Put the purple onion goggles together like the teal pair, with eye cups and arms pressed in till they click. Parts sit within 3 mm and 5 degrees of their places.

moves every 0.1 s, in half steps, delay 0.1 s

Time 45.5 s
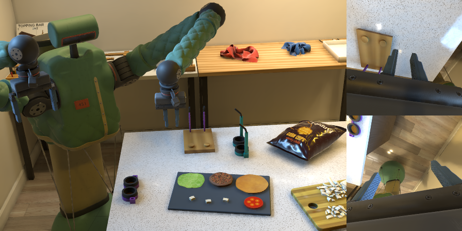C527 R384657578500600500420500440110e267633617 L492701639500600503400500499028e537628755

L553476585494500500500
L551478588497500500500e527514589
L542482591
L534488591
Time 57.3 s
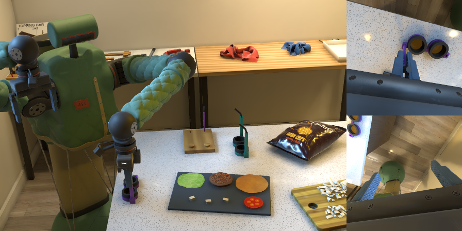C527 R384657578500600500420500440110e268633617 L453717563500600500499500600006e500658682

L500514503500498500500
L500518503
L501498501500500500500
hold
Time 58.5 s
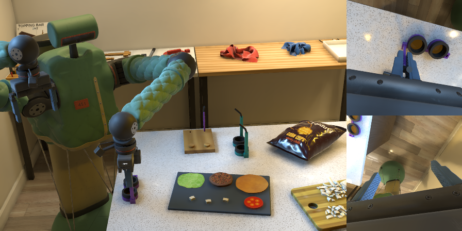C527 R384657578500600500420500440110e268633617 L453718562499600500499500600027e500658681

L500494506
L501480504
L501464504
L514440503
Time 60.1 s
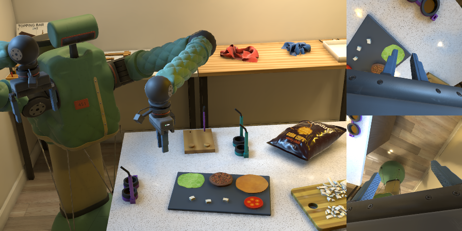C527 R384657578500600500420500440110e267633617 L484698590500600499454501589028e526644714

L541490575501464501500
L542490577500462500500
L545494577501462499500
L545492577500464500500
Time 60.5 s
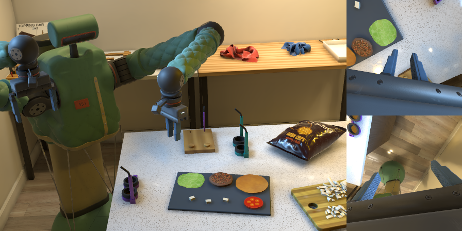C527 R384657578500600500420500440110e267633617 L493697606500600499431500572028e534640730

L545492577500464500500e528494562
L544492575500464500500e524492561
L538492569501464501500e522498554
L535494567501464501500e520498551
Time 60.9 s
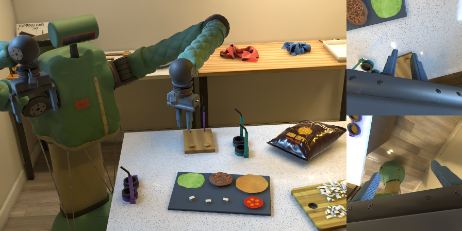C527 R384657578500600500420500439110e267633617 L503696623500600499414500551028e540637747

L532494561500464500500
L529494558500464500500
L527496555501464499500
L524496550501464499500
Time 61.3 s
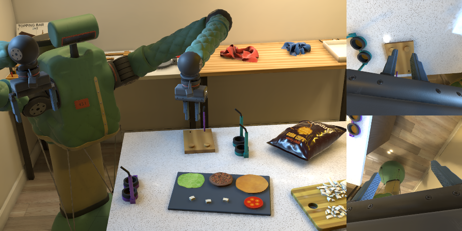C527 R384657578500600500420500440110e267633617 L509695636500600499403500525028e544636760

L522496548500464500500
L527496561501472501500e511502548
L534494579500482500500e515508567
L535498595500490500500e521518581
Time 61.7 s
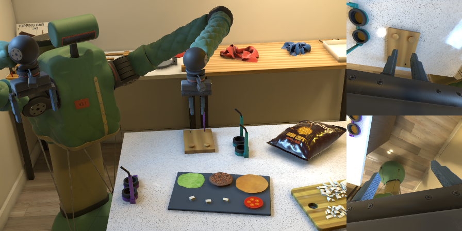C527 R384657578500600500420500439110e267633617 L515695648500600500400500501028e546636774

L532498603e521526589
L524502595e517526576
L512504581e512524564
L504504558
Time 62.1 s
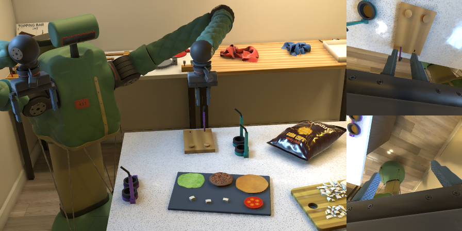C527 R384657578500600500420500440110e267633617 L521696668500600499400500498028e550641794

L501502535
L500500517
hold
hold
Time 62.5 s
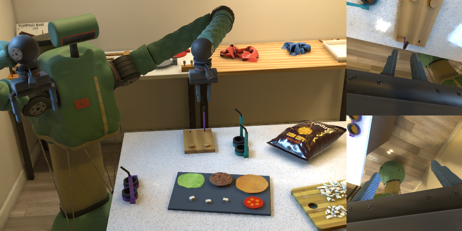C527 R384657578500600500420500440110e267633616 L521696675500600500400500498028e550643798

L500510503
L499528501500502500500
L499552501
L500568503e511522486
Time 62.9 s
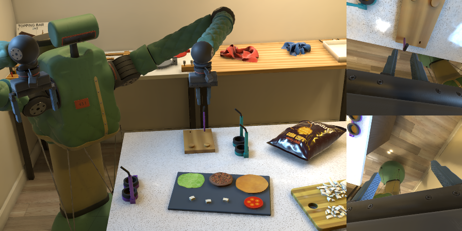C527 R384657578500600500420500439110e267633616 L521703675500600500400500499028e552646798

L500570503e509520486
L500558503e509520486
L500540503
L500524503
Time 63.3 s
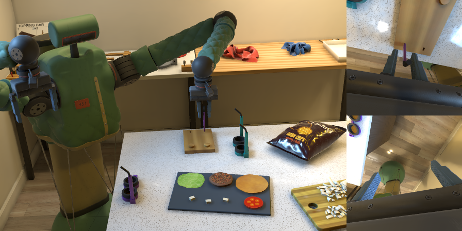C527 R384657578500600500420500440110e267633617 L521716675500600500400500499028e553650797

L499510501
hold
hold
L500496503500500500472
hold
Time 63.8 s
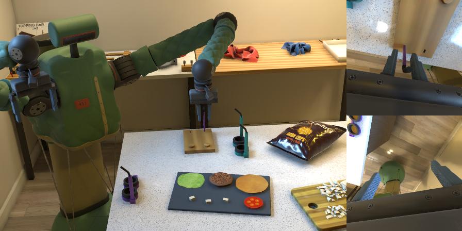C527 R384657578500600500420500440110e267633617 L521718675500600500400500499028e554650797

hold
hold
hold
hold
L500482503
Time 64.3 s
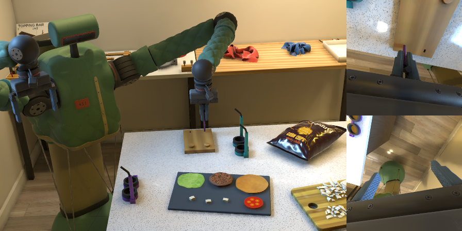C527 R384657578500600500420500440110e267633617 L521718675500600500400500499006e554650797

L496462499
L483444480
L469438460500502500500e485460445
L466454452500512500500e485464436
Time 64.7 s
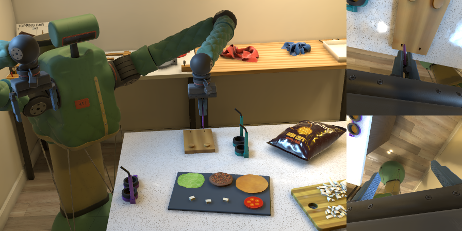C527 R384657578500600500420500440110e267633617 L518708670500600500400500500006e552645792

L466474455500524500500
L472488463500532500500
L476490467499534501500
L475494466499534501500
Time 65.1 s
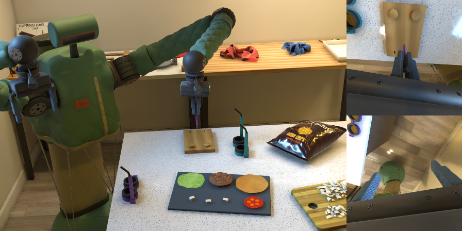C527 R384658578500600500420500439110e267633616 L512704661500600500402500522006e550642781

L468494459500536500500e492496438
L463496452500536500500e489494429
L459496442497536500500e488498422
L458498440497536500500e485502419
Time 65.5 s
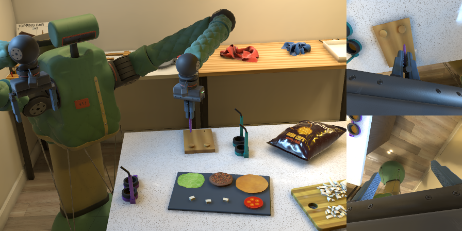C527 R384657578500600500420500440110e267633617 L504703649500600500412500548006e548640768

L458498443500536500500e482504419
L458496443500536500500e481506418
L459498442500536500500e481508418
L458498440499536501500e478510418
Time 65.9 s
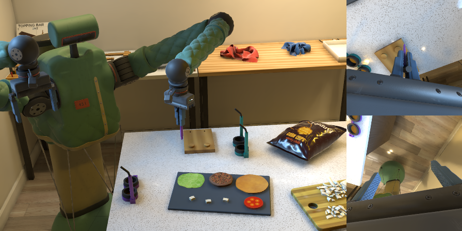C527 R384657578500600500420500440110e267633617 L494703635500600501429500570006e544640752

L459498442499534501500e476512422
L459498445499536499500e475514424
L459498448499536499500e475514426
L462500453499536501500e476516433
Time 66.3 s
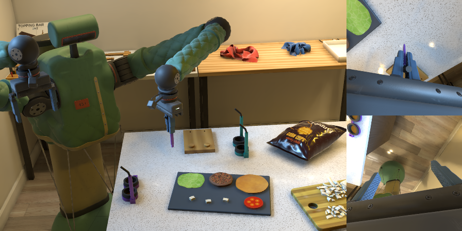C527 R384657578500600500420500440110e267633617 L485704622500600500451500587006e539641737

L466498457499536501500
L469498463500536500500
L470500467500536500500
L470500470500536500500
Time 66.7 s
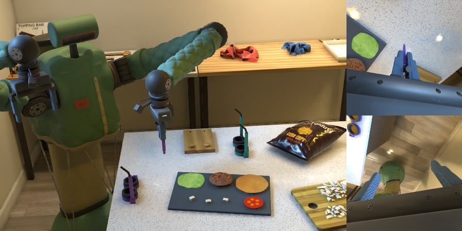C527 R384657578500600500420500440110e267633617 L478704612500600501477499597006e534644726

L472502472500534500500
L462502464497528500500
L451504456497518500500e462512436
L434514450500508500500e449510426
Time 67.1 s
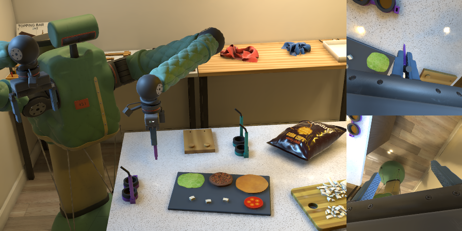C527 R384657578500600500420500440110e267633617 L470705604500600500497500600006e529646716

L424520454e447514423
L431522470e456516439
L445518487
L469514500
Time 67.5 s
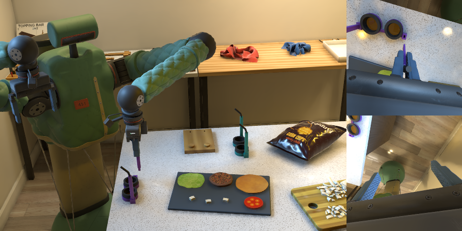C527 R384658578500600500420500440110e268633617 L455710596500600501498499600006e520647705

L487508504
L496504504
L499504501
hold
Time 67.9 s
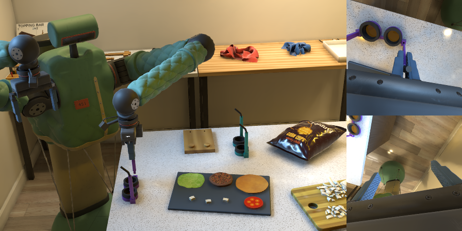C527 R384657578500600500420500439110e268633617 L453712596500600500498500600006e520648704

L500498503
hold
hold
hold
L500500503
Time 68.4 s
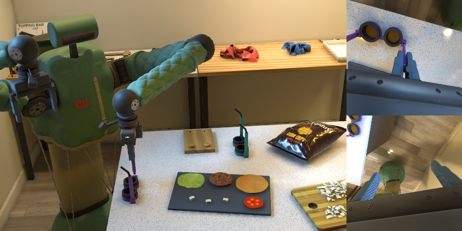C527 R384657578500600500420500440110e267633617 L453712596500600500498500600006e520648704

L500504503
L500508503
L500508503
L500506503
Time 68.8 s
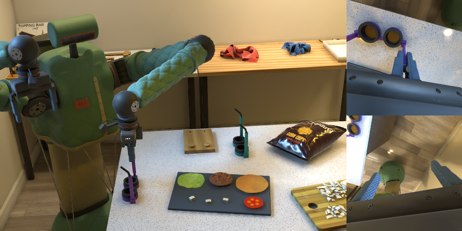C527 R384657578500600500420500440110e268633617 L453715596500600500498500600006e520649703

L500506503
L500508503
L500506503
L500506503
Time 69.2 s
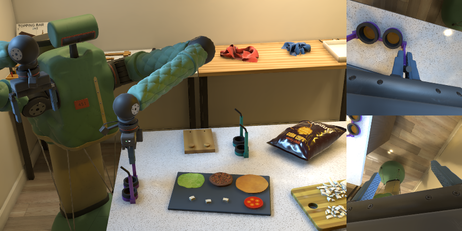C527 R384657578500600500420500440110e268633617 L453717596500600500498500600006e520650703

L500506503
L501508504
L500510503
L500516503
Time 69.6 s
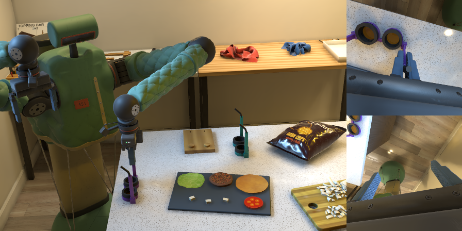C527 R384657578500600500420500440110e268633617 L453717596500600500498500600006e520651703

L501498501500500500500
hold
L500498503
hold
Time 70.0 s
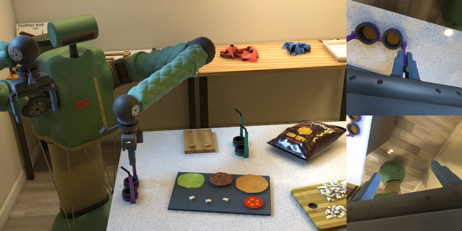C527 R384658578500600500420500440110e268633617 L453717596500600500498500600006e520651703

hold
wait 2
L500498503500500500522
hold
hold
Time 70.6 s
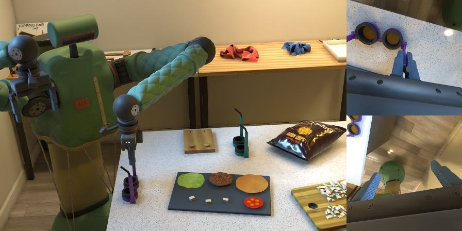C527 R384657578500600500420500440110e268633617 L453717596500600500498500600006e520650703

hold
hold
hold
L501492504
L501480504
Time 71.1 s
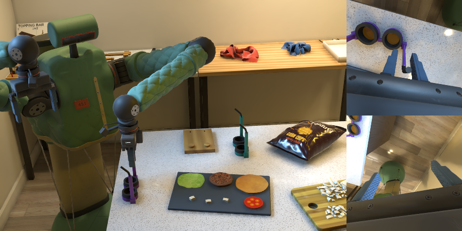C527 R384657578500600500420500440110e268633617 L453717596500600500498500600028e520650703

L500460503500502500540
L500434503500500500540
L500416503500500500540
L500410503500500500540e480470497
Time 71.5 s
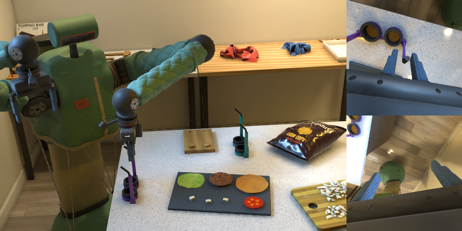C527 R384657578500600500420500440110e267633617 L453705596500600500499500600051e519646704

L500412503e479468499
L500426503e482480496
L500442503e484490493
L500462503e486494491
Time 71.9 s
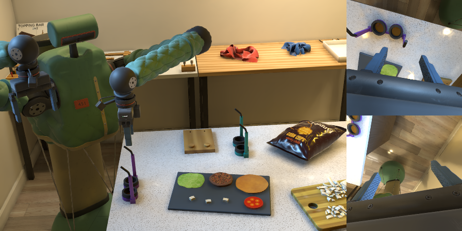C527 R384657578500600500420500440110e268633617 L453690596500600500499500600070e516639706

L501480504
L501490504
hold
hold
